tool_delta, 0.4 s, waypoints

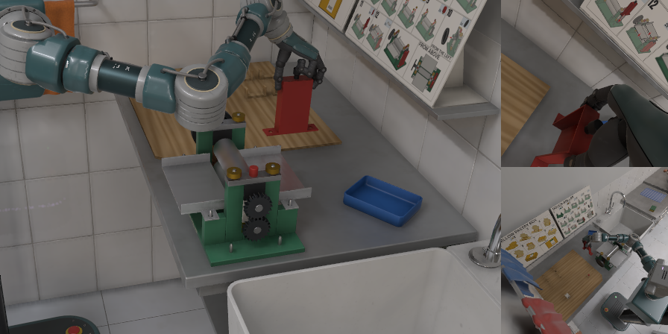R 144 668 1520, 0 100 -1, 95 1 32, 69, tips 15 3 125, 23 87 126, 6 87 126, -11 42 56, -22 42 51. Base. Camera 1739, 3 51 86, 100 -6 0

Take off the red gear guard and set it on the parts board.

R580548549499501501486t501522499i499488500m500489499r501499501l500500500 B499500500
